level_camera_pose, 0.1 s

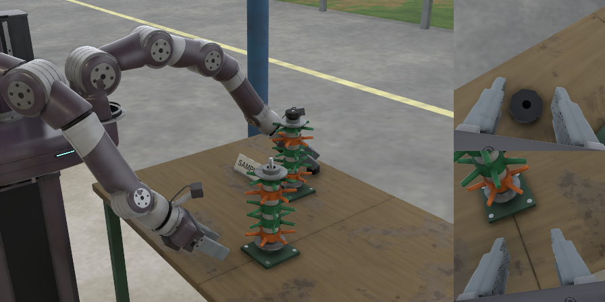R -38 644 965, 69 66 28, 37 0 -93, 50. L 247 689 1480, 76 64 -14, -19 1 -98, 55. Base. Camera 731, -1 40 91, 100 2 0
R491661491569566528537500407050 L562672620576564486481501402055 B500500500

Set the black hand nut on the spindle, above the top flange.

L562676620576564486481501402055
